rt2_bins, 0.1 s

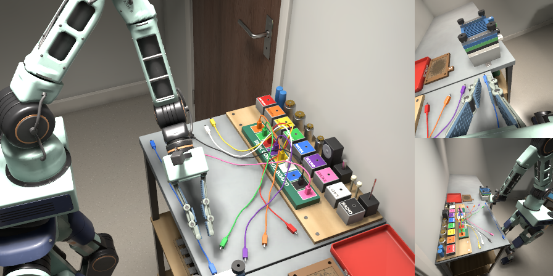R 362 -232 87, 4 -77 -63, -100 -1 -6, 17. Base. Camera 159 -909 1009, 22 71 -67, 95 -30 0

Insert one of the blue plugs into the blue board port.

0 128 127 120 124 130 131 224 128 128 128
